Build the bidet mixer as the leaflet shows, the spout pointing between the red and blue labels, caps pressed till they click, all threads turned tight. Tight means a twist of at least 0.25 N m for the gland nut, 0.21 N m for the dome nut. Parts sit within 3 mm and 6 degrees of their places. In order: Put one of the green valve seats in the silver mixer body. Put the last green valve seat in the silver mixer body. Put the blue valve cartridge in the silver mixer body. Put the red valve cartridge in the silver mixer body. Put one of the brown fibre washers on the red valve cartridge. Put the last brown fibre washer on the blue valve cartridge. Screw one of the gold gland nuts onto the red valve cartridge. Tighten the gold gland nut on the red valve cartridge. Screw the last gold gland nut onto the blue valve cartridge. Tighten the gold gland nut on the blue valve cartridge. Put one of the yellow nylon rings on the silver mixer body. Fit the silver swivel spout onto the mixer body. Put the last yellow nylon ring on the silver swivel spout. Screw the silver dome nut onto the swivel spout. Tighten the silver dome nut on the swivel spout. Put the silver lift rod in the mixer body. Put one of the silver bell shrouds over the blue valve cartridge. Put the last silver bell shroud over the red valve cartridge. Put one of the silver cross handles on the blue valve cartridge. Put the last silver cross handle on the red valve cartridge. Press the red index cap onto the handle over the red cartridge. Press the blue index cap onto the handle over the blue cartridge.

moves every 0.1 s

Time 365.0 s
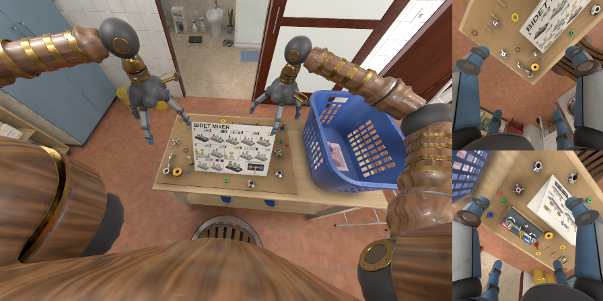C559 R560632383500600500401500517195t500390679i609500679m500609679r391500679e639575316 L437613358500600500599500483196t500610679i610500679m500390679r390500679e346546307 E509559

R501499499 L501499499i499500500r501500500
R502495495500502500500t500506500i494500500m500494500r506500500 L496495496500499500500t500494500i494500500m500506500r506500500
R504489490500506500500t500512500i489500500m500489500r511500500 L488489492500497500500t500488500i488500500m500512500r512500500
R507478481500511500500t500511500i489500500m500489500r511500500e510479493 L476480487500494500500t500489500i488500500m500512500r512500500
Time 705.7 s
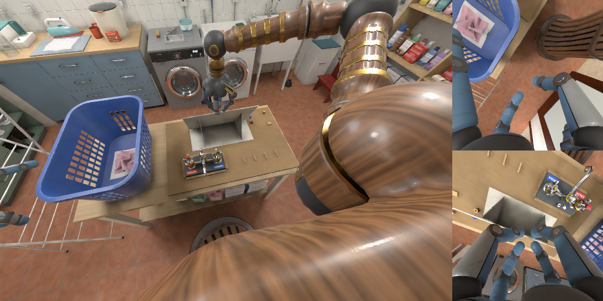C558 R495631398500600500401500510027t500477679i523500679m500523679r477500678e592535372 L369599263514599505599485506034t500527679i646500658m500473679r354500657e346555159 E472558

R543496545500489500500e525505490
R543502545501489500500e521509492
R543508545501489499500e516513495
R542513544501489499500e512515497
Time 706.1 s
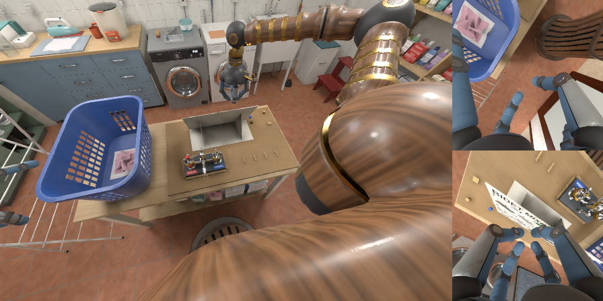C558 R514633418500600499400500493027t500477679i523500679m500523679r477500678e602539368 L369599263514599505599485506034t500527679i646500658m500473679r354500657e346555159 E472558

R541518543501488500500e511520498
R540523542501488500500e506523501
R539527540501489499500e503524502
R537531538501489499500e500525503
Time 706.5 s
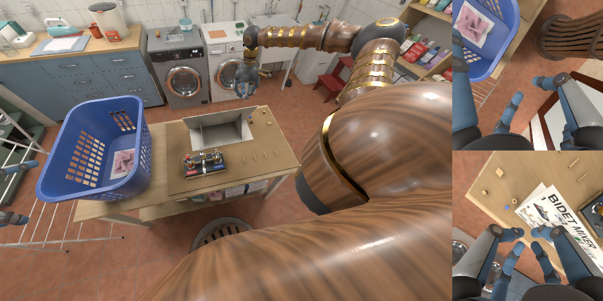C558 R530642435500600499403499477027t500477679i523500679m500523679r477500678e606548367 L369599263514599505599485506034t500527679i646500658m500473679r354500657e346555159 E472558

R533539535501489500500e496528505
R528545531502489500500e494533506
R522551524502489499500e491536506
R518556519502490499500e487537507
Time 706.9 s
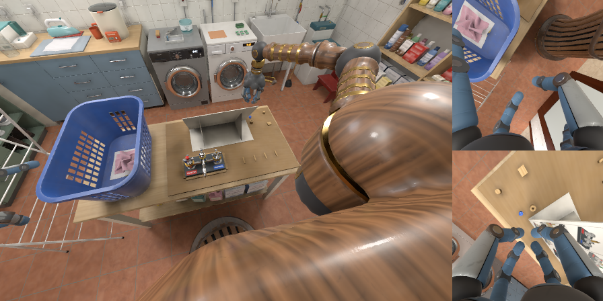C558 R544664450500600499409499459027t500477679i523500679m500523679r477500678e604562369 L369599263514599505599485506034t500527679i646500658m500473679r354500657e346554158 E472558

R513560514502493500500e486538506
R508559510502495500500e483537506
R504558504e483537504
R502552502e483533503
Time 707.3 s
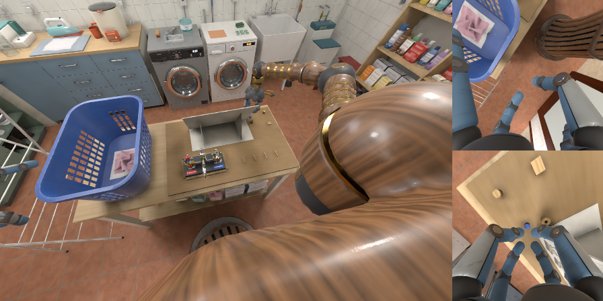C558 R548690454499600499412499453027t500477679i523500679m500523679r477500678e599579371 L369599263514599505599485506034t500527679i646500658m500473679r354500657e346555158 E472558

R500538500
R499524499
R498511499
hold
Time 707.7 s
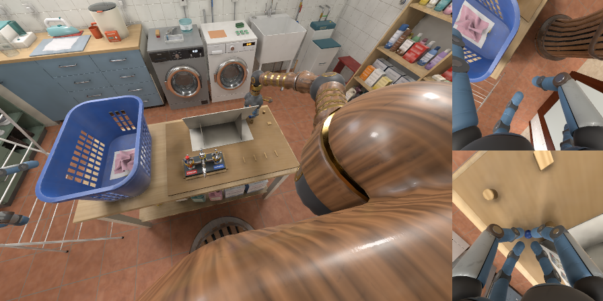C558 R548700454500600500412500453027t500477679i523500679m500523679r477500678e595586371 L369599263514599505599485506034t500527679i646500658m500473679r354500657e346555158 E472558

R499499498
hold
hold
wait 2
R499499498
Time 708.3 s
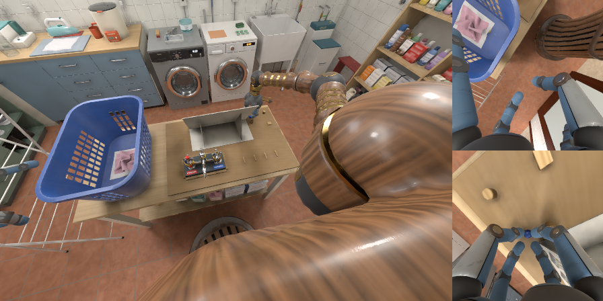C558 R548700454500600500412500453027t500477679i523500679m500523679r477500678e595586371 L369599263514599505599485506034t500527679i646500658m500473679r354500657e346555158 E472558

hold
R500499499
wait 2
R500505499
R500511499
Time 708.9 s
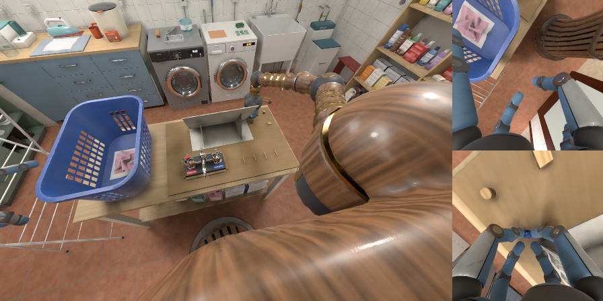C558 R548702454500600500411500453027t500477679i523500679m500523679r477500678e595587371 L369599263514599505599485506034t500527679i646500658m500473679r354500657e346555158 E472558

R500511499
R501508500
R501504499
hold
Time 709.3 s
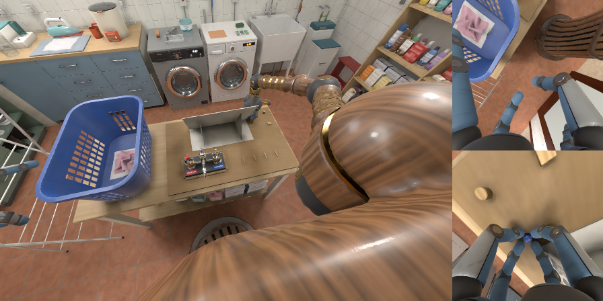C558 R548705454500600500411500453027t500477679i522500679m500523679r477500678e593590371 L369599263514599505599485506034t500527679i646500658m500473679r354500657e346555158 E472558

Ri501500500
hold
Rt500502500i498500500m500497500r502500500
Rt500504500i496500500m500495500r504500500
Rt500504500
Rt500504500i495500500m500495500r504500500
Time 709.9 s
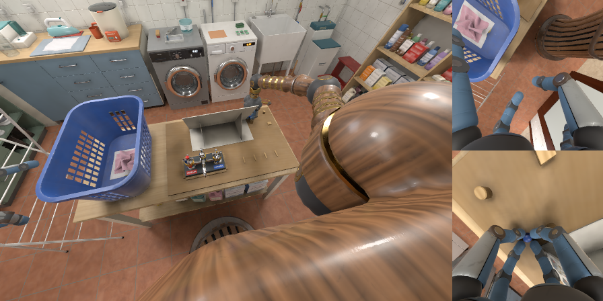C558 R547704454500600500412500453020t500480679i520500679m500520679r480500679e594590371 L369599263514599505599485506034t500527679i646500658m500473679r354500657e346555159 E472558

Rt500504500i495500500m500495500r504500500
Rt500504500i495500500m500495500r504500500
Rt500501500i498500499m500498499r501500500
Rt500507496i488500493m500488493r511500494
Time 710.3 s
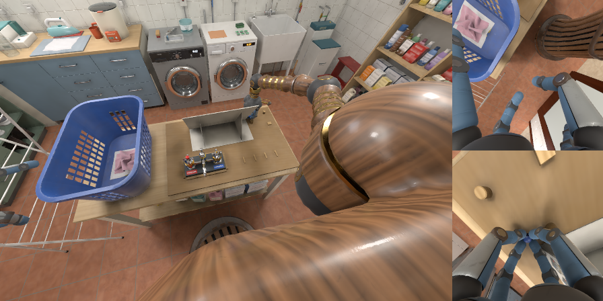C558 R547704454500600500412500453016t500482679i517500680m500518680r481500680e594590371 L369599263514599505599485506034t500527679i646500658m500473679r354500657e346555159 E472558

Rt500514490i478500485m500477485r522500486
Rt500519488i472500481m500471481r528500481
R501500499
R501498499i474500483m500473482
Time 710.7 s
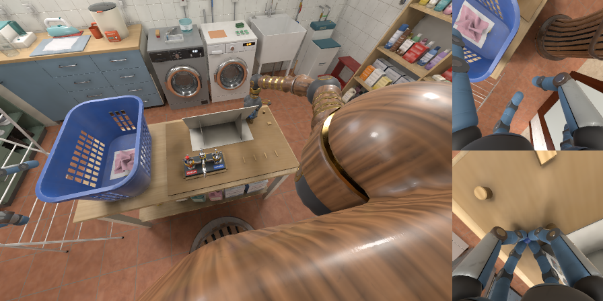C558 R548705454500600500412500453012t500484678i515500678m500516678r483500678e594590371 L369599263514599505599485506034t500527679i646500658m500473679r354500657e346555158 E472558

R501494499
R501486499
R500477499e503485503
R499462498e507475503
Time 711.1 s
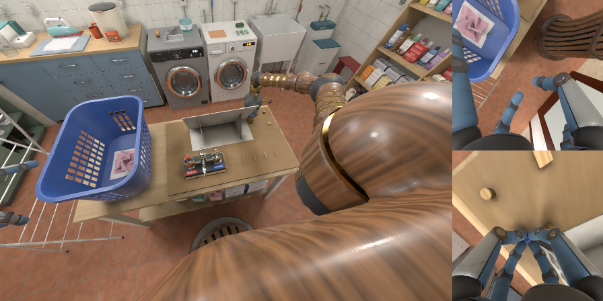C558 R548699454500600500412500453012t500484678i515500678m500516678r483500678e596586371 L369599263514599505599485506034t500527679i646500658m500473679r354500657e346555158 E472558

R498449495e511470502
R497442492e513467500
R494440489499500500500e512466498
R491441484e511465497
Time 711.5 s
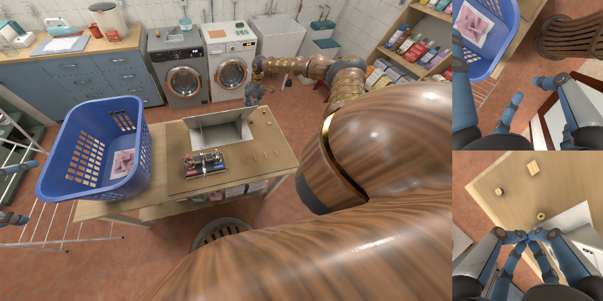C558 R546675451500600501411501453012t500484678i515500678m500516678r483500678e603570370 L369599263514599505599485506034t500527679i646500658m500473679r354500657e346555158 E472558

R488444480e511465496
R485447474e508468496
R481449469e508469494
R479455464e506470494
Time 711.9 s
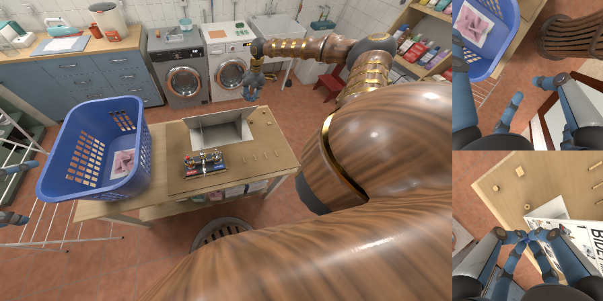C558 R539651440500600501411501454012t500484678i515500678m500516678r483500678e609554366 L369599263514599505599485506034t500527679i646500658m500473679r354500657e346555158 E472558

R476460460
R474466456
R472472453e501480496
R470479450e498482498
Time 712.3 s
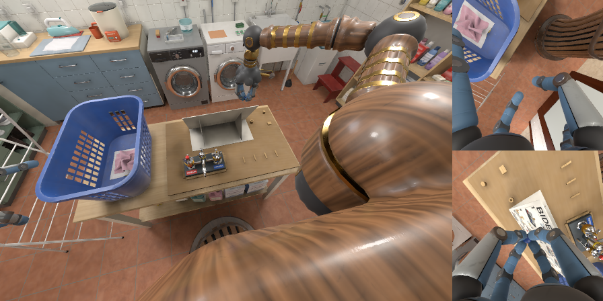C558 R529638424500600501411501454012t500484678i515500678m500516678r483500678e612543363 L369599263514599505599485506034t500527679i646500658m500473679r354500657e346555159 E472558

R469485449e494486501
R469495448e491492504
R469503448e488498507
R469512449e486504510
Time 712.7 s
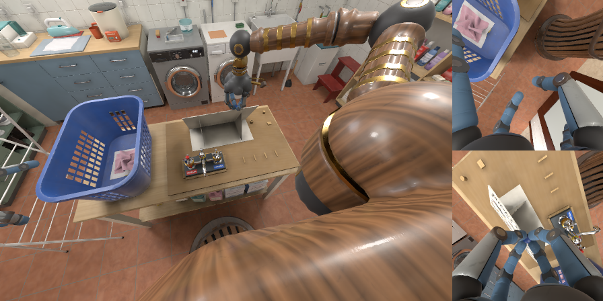C558 R514634399501600501411501454012t500484678i515500678m500516678r483500678e609538364 L369599263514599505599485506034t500527679i646500658m500473679r354500657e346555159 E472558

R470519450e482508513
R472526452e477515516
R473530455e476518517
R475532457i474499483m499474483r527499481e473521517
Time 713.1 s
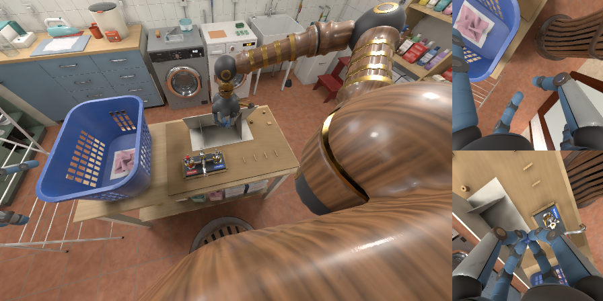C558 R501645378501600500411501454012t500484678i515500678m500516678r483500678e599543370 L369599263514599505599485506034t500527679i646500658m500473679r354500657e346555159 E472558

R477533459e470524517
R480532464
R485529471
R490525480
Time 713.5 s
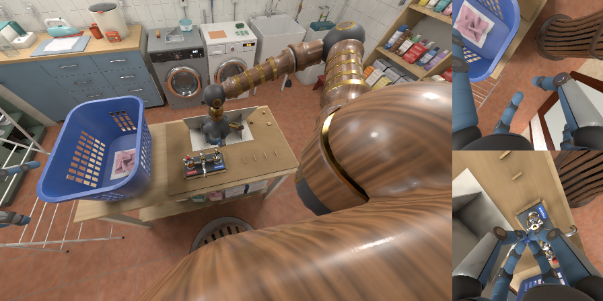C558 R491660362500600500411500454012t500484678i515500678m500516678r483500678e588554377 L369600263514599505599485506034t500527679i646500658m500473679r354500657e346556159 E472558

R494520487
R497516492
R499513496e494508502
R500510498
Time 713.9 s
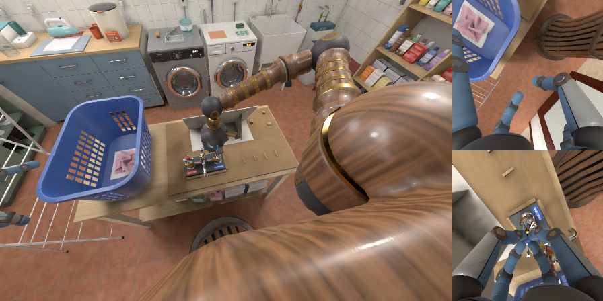C558 R489668358500600500411500453012t500484678i515500678m499516678r483500678e584560379 L369600263514599505599485506034t500527679i646500658m500473679r354500657e346555159 E472558

R501507499
R502504500
hold
hold
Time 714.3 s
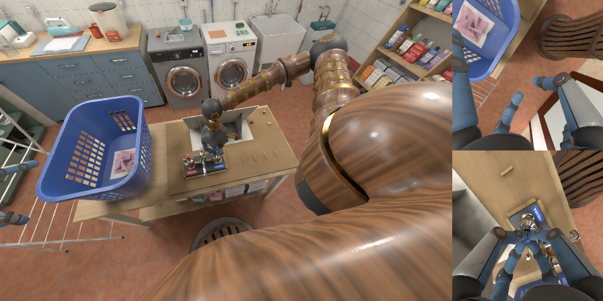C558 R489670358500600500411500453012t500484678i515500678m499516678r483500678e584561379 L369599263514599505599485506034t500527679i646500658m500473679r354500657e346555159 E472558

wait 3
Ri475499484m501474483r527500482
R502500500
hold
hold
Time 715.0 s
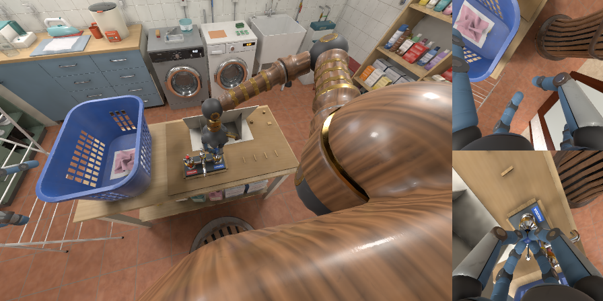C558 R489670359500600500411500453012t500484678i515500678m500516678r483500678e584561379 L369599263514599505599485506034t500527679i646500658m500473679r354500657e346555159 E472558

hold
R501500499
R502501499
R502503499
R501504499
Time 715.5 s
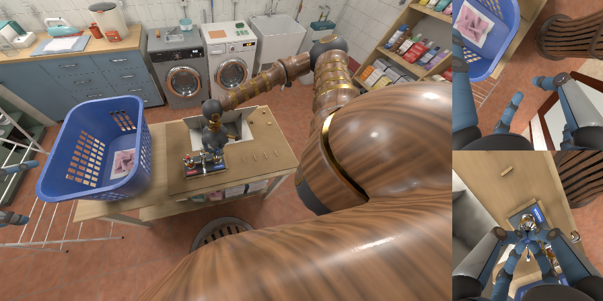C558 R489671358500600500411500453012t500484678i515500678m500516678r483500678e584561379 L369599263514599505599485506034t500527679i646500658m500473679r354500657e346555159 E472558

R501504499
R501504499
R501505500
R501505500
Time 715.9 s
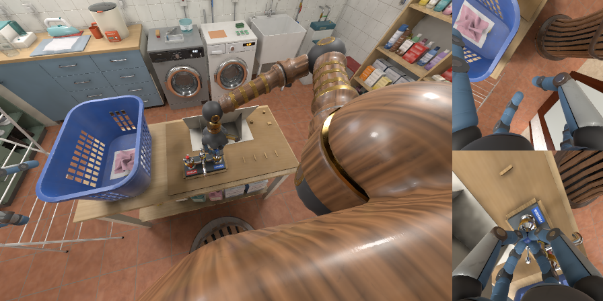C558 R489673358500600500411500453012t500484678i515500678m500516678r483500678e584563379 L369599263514599505599485506034t500527679i646500658m500473679r354500657e346555159 E472558

R502504499
R502504499
R502505499
R502507499
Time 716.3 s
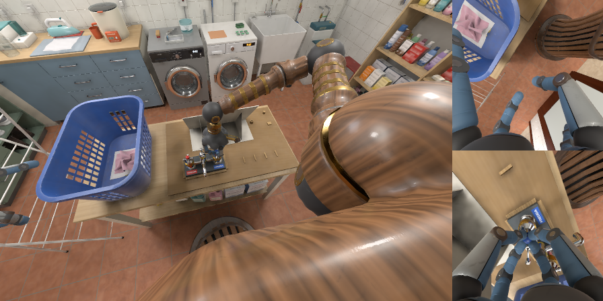C558 R489674359500600500412500453012t500484678i515500678m500516678r483500677e583564379 L369599263514599505599485506034t500527679i646500658m500473679r354500657e346555159 E472558

R502508500
Ri473500482m500473482r526500483
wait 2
Rt500509495i486500492m500486492r514500492
R502505499t500501500i500500501m500499500r501500500
Rt500499500i501500500m500501500r499500500
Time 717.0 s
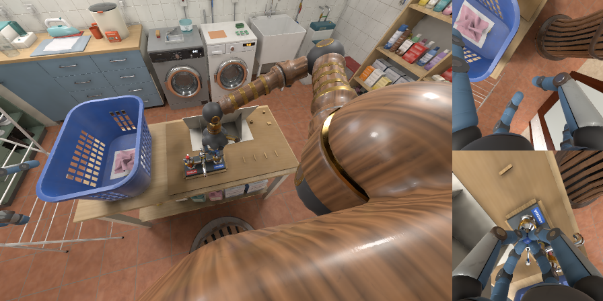C558 R489674359500600500412500453014t500483678i516500678m500516678r482500678e583564379 L369599263514599505599485506034t500527679i646500658m500473679r354500657e346555160 E472558

Rt500498500i502500500m500501500r499500500
Rt500498499i502500499m500502499r499500499
R501498499t500497499i502500499m500502499r498500499
R501489499t500490500i511500500m500511500r490500500
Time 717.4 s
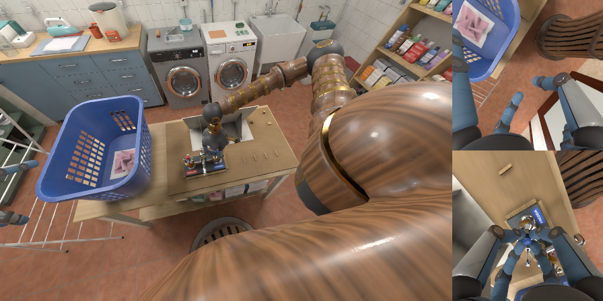C558 R489674358500600500411500453020t500480677i519500677m500519677r480500677e583565379 L369599263514599505599485506034t500527679i646500658m500473679r354500657e346555159 E472558

R502479499t500485501i516500501m500516501r484500501e501485500
R502467500t500482501i519500501m500519501r481500501e503475499
R501457500t500483501i519500501m500519501r481500501e505470498
R501452499r488500501e505468496
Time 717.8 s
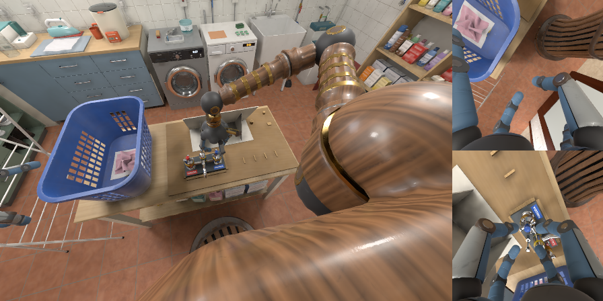C558 R489659358500600500411500453061t500459679i540500678m500540678r459500678e585556378 L369600263514599505599485506034t500527679i646500658m500473679r354500657e346556159 E472558

R501450500e506468495
R501451500e507471494
R501455500e504474494
R501468499e502481495
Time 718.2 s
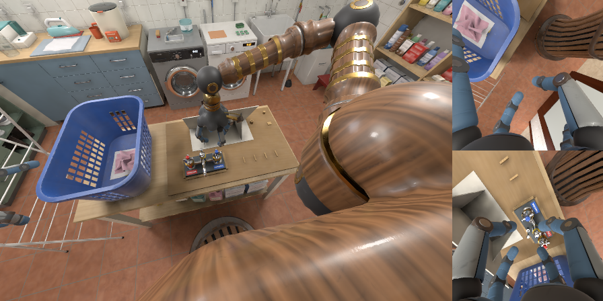C558 R489638358500600500411500453069t500455679i545500679m500545679r456500679e588541375 L369599263514599505599485506034t500527679i646500658m500473679r354500657e346555159 E472558

R501480499
R501490500
hold
hold
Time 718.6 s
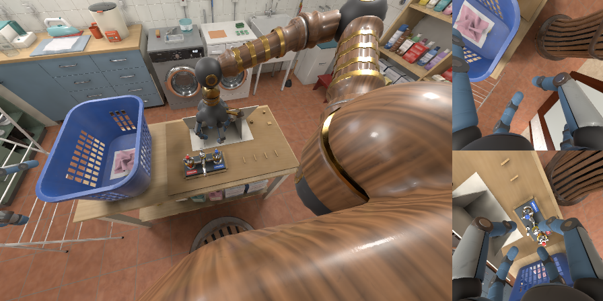C558 R489634358500600500411500454069t500455679i545500679m500545679r456500679e589537374 L369599263514599505599485506034t500527679i646500658m500473679r354500657e346555159 E472558

hold
hold
hold
hold
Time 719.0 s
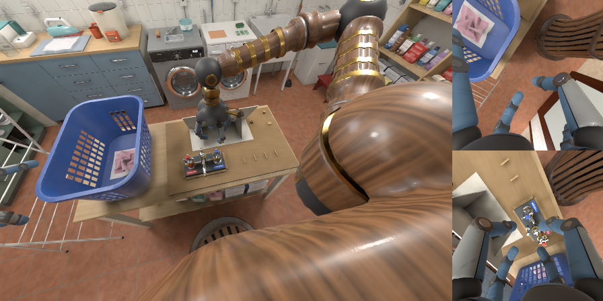C558 R489634358500600500411500453069t500455679i545500679m500545679r456500679e589538374 L369599263514599505599485506034t500527679i646500658m500473679r354500657e346555159 E472558

hold
hold
hold
hold
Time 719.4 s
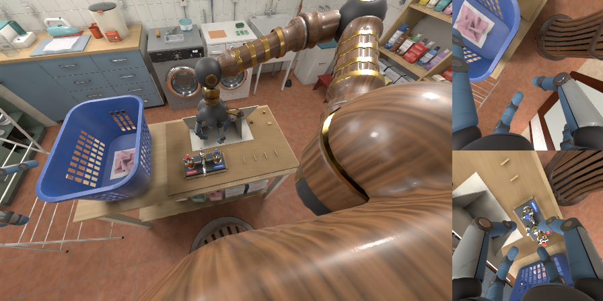C558 R489634358500600500411500453069t500455679i545500679m500545679r456500679e589538374 L369599263514599505599485506034t500527679i646500658m500473679r354500657e346555159 E472558

done
